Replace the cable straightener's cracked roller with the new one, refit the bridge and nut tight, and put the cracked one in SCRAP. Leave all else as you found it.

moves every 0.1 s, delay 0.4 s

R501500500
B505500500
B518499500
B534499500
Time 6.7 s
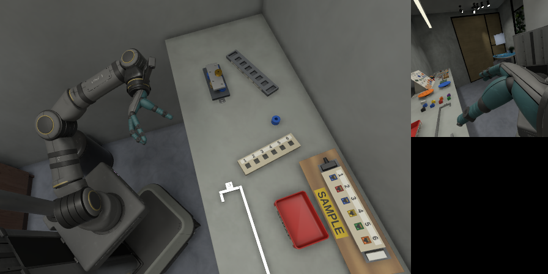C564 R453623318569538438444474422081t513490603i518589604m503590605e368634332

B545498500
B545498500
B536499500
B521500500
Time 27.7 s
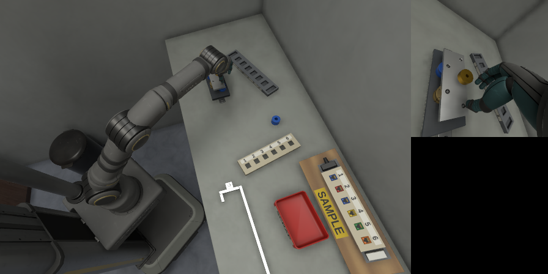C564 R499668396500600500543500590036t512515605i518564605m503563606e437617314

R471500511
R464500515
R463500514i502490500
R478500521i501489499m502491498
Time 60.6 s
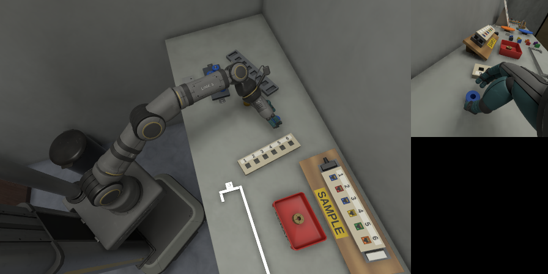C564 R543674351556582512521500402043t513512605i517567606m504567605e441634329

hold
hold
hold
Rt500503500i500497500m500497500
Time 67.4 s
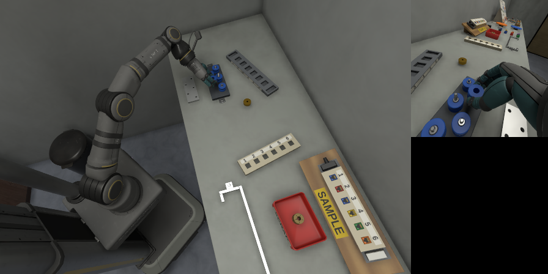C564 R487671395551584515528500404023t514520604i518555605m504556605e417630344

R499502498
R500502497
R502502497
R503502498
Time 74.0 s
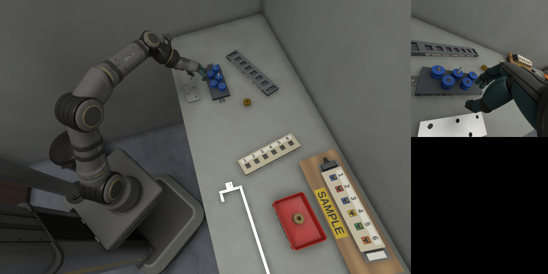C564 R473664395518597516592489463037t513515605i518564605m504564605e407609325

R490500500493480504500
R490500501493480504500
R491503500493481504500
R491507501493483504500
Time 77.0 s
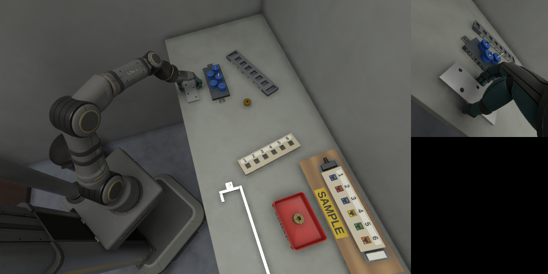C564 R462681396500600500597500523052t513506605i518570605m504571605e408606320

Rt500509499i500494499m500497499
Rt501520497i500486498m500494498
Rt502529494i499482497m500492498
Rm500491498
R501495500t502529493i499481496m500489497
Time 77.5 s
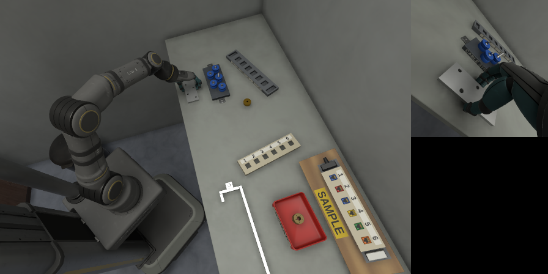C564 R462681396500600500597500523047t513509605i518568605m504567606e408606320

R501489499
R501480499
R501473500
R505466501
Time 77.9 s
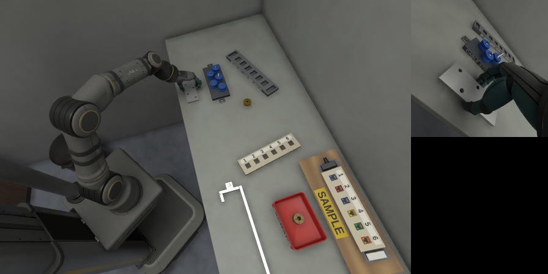C564 R462681396500600500597500523043t513511605i517566605m503566605e408606320

R510464503
R522472505
R532484508
R539494510
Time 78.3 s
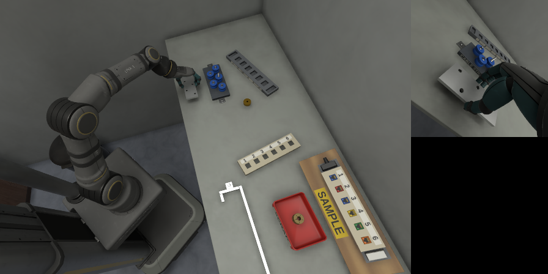C564 R463674395500600500597500523042t513511605i517565605m503566605e407605318

R541498511500499500500
R540500510
R538501509
R530502507
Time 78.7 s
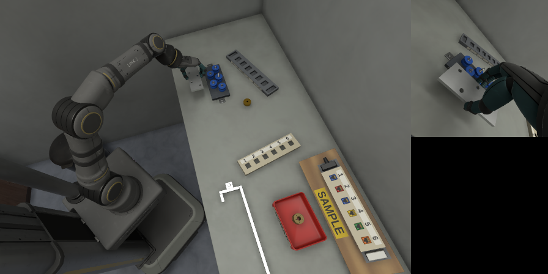C564 R471665398500600500597500523042t513511605i517565605m503566605e410606319

R521503505
R511502502
hold
hold
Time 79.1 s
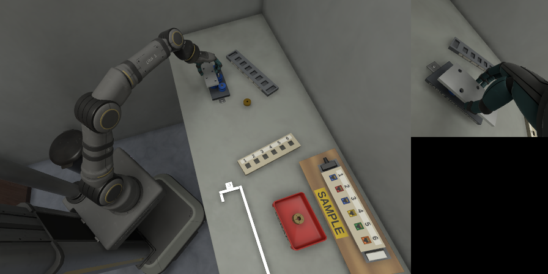C564 R485665401500600499597500524042t513511605i517566605m503566605e417612326

hold
R500500500501500500500
R501501500502500500500
R501502500503500500500
R501504500
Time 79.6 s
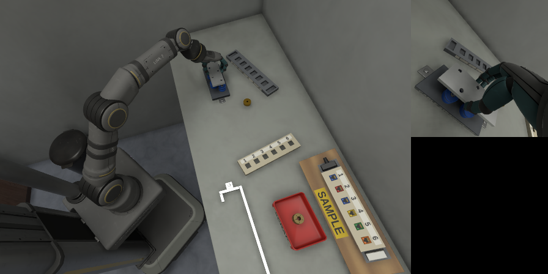C564 R489666402500600500597500524042t513511605i517565605m503566605e421615328

R500505499
R500506499
R501505500
R501505500
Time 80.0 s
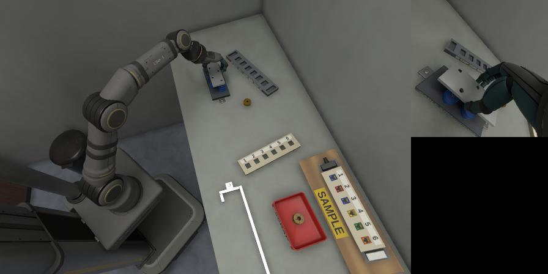C564 R490667402500600502597499524042t513511605i517565605m503566605e420615328

R501506500
R500506499
R500506499
R500505499
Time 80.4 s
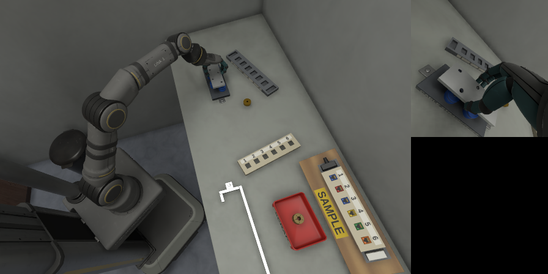C564 R490669402500600503597499524042t513511605i517565605m503566605e420615327

R501504500
hold
hold
hold
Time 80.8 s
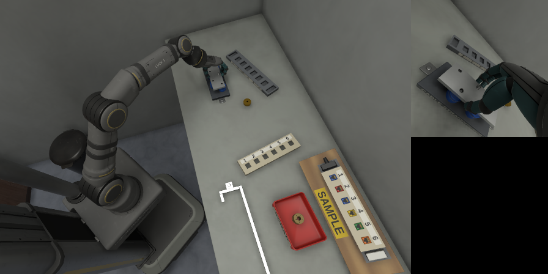C564 R490672402500600503597499524042t513511605i517565605m503566605e420615328

R501499500
Rt501528493m500490498
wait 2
R500501499t501517497i500489498m501494499
Rt500503500i500498500m500499500
R500502499t500499500i500501500m500501500
Rt500499500i500502500m500501500
Rt500499500i500502500m500502500
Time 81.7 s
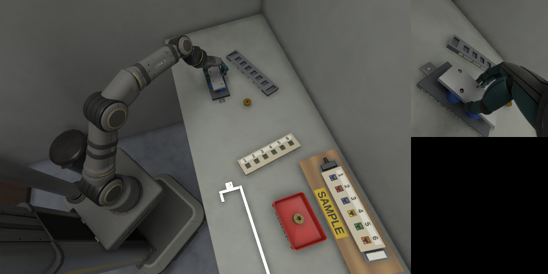C564 R490672402500600503597499524042t512511605i517565605m503566605e420615328

Rt500498500i500502500m500502500
Rt501493500i500506500m500507500
Rt501494500i500506500
Rt500497500
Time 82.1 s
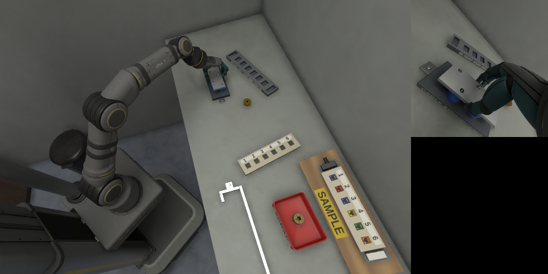C564 R490672402500600503597499524046t512509604i517567605m503568605e420615328

hold
Rt500501500
hold
R500497500
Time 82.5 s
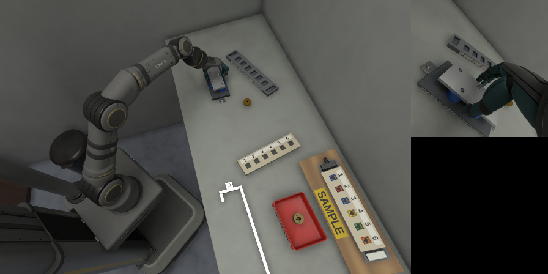C564 R490673402500600503597499524057t513504605i517573605m503573605e420615328

R500490500
R503482498
R509476492500499500500
R517477484500497500500
R527486474499495500500
R536495466499494500500
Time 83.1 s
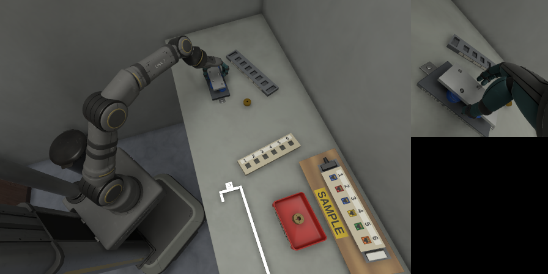C564 R490671402500600503597499524059t513504605i518574605m503575605e420615328

R541501462499494500500
R542502462499494500500
R541502462499493500500
R539504464499494500500
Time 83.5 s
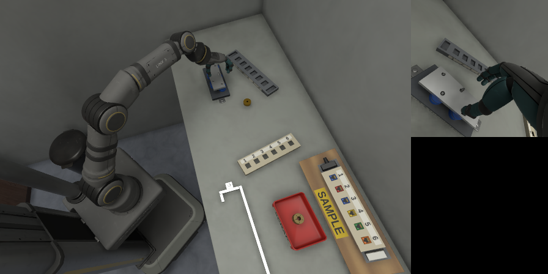C564 R495664397500600502596499527058t513504605i518574605m503575605e422613324

R533510469500495500500
R525516477500496500500
R514519487
R506516495
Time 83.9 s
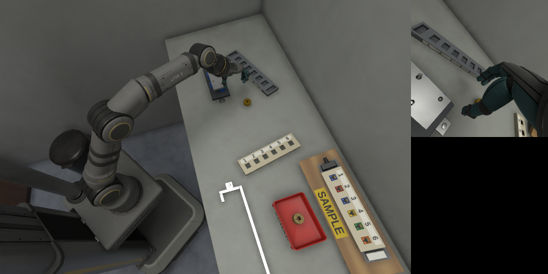C564 R510664383500600501594500535058t513504605i518574605m503575605e428613318

R501510499
hold
hold
hold
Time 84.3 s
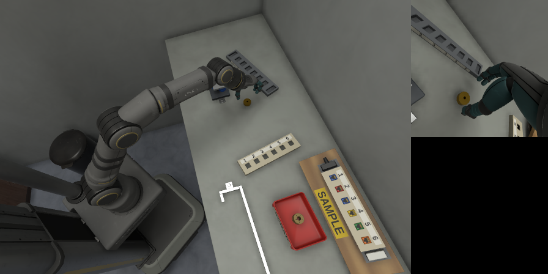C564 R519669373500600500592500540058t513504605i518574605m503575605e433614314

R500508500t500504500i500496500m500496500
R500515500t500505500i500495500m500495500
R500518500499500500500i500495500m500495500
R500515501t500504500i500495500m500495500
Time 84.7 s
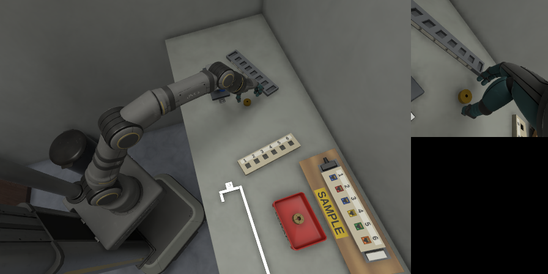C564 R519672373500600500592500540058t513504605i518574605m503575605e433614314

R500513500t500504500i500496500m500495500
R500512500t500504500
Rt500504500i500497500m500499500
Rt501512499i500492499m500496499
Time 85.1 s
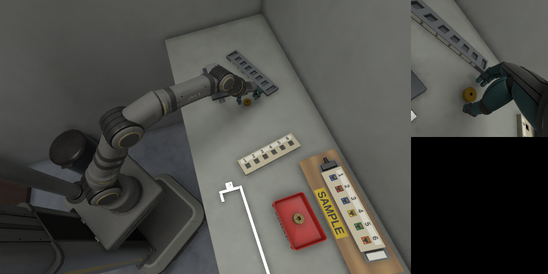C564 R519677373500600500592500540049t513508605i517569605m503570605e434615315

Rt500502500i500498500m500499500
Rt500498500i500502500
Rm500502500
Rt500502500i500497500m500497500
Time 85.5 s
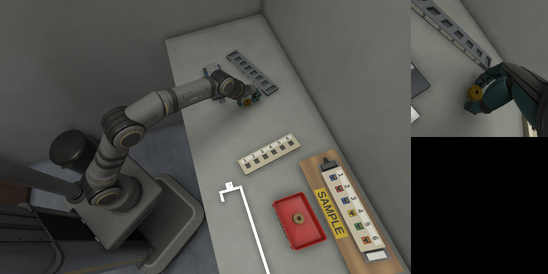C564 R519680373500600500592500540040t513513605i517565605m503566605e434616316

Rt500505500m500495500
Ri500495500
Rt500505500i500495500m500495500
Rt500504500i500496500m500495500
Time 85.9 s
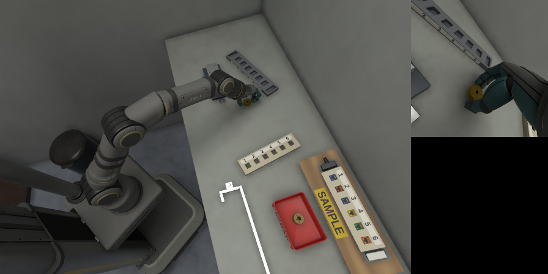C564 R519680373500600500592500540039t513514604i517565605m503565605e434616316

Rt500504500i500495500m500495500
Rt500499500i501500500m500495500
Rt500503499i500498499m500499499
Rt500511497i500494498m500498498
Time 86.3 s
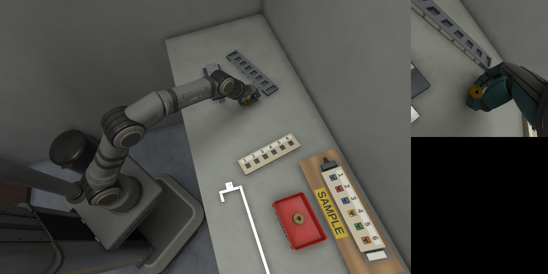C564 R519680373500600500592500540027t513519605i517558605m503559605e434616316

Rt501519495i499490497m500496498
Rt501514497i500492498m500496499
R501492500
R501483500m501495498
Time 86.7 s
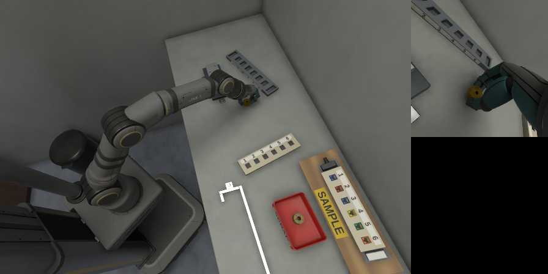C564 R519680373500600500592500540024t513520604i518557605m503556605e434616316

R500469500500499500500i499491498
R497459502500497500500t501513496
R490460509500491500500t501515495i499490497m500494498
R483469517500485500500t502517495i499489497
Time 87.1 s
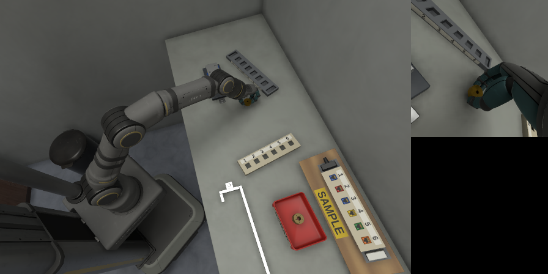C564 R519679373500600500592500540022t513522604i518556605m503557605e434616316

R478483523500480500500
R477492525501478500500
R476498525501478500500
R476500525500477500500
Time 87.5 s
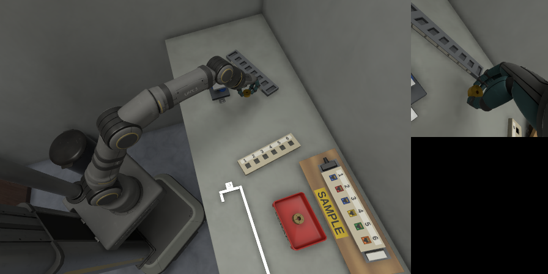C564 R517666375500600499589500546022t513522604i518556605m503556605e433614314

R476500525500478500500
R476500525500478500500
R476499525500478500500
R477499524500478500500
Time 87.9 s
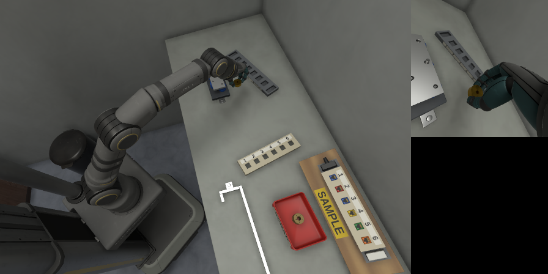C564 R509663384500600500573500569021t513522604i518556605m503556605e432613313

R478499522500479501500
R480500520501481501500
R485502516501486500500
R490504511500490500500
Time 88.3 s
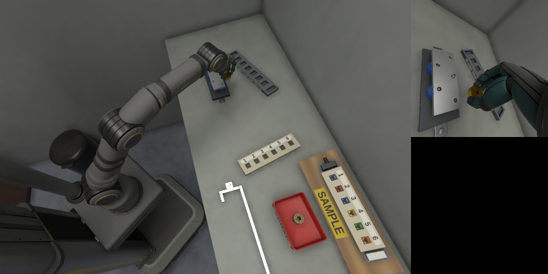C564 R500663394501600500550500587021t513522604i518556605m503556605e434615314

R494503506
hold
hold
R500500499501500500500
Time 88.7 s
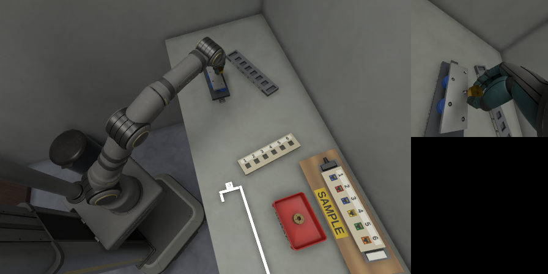C564 R493663401501600500530500595021t513522604i518556605m503556605e437618316

hold
hold
R501499500
Rt500517495
hold
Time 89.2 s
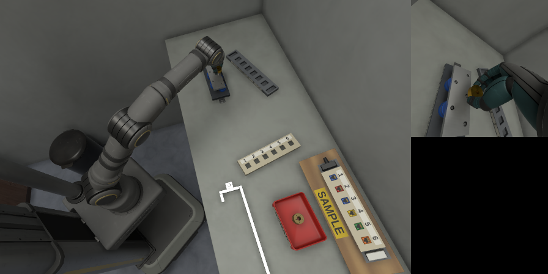C564 R492664402500600500527500596021t513522604i518556605m503556605e437619317

hold
R500501500500500501500
R500502500501500502500
R500503500501500503500
R500503500501500503500
